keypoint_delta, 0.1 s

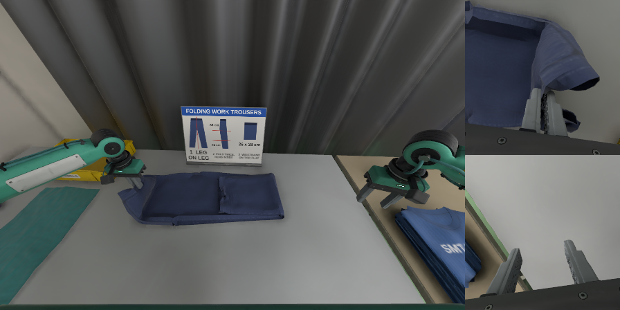R 435 432 265, 0 100 0, -95 0 32, 55. L -372 499 377, 2 100 0, -100 2 3, 6. Base. Head 0 42. Camera 630, 0 67 74, 100 0 0

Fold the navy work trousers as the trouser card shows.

R500500500 L526477500494499500503499500
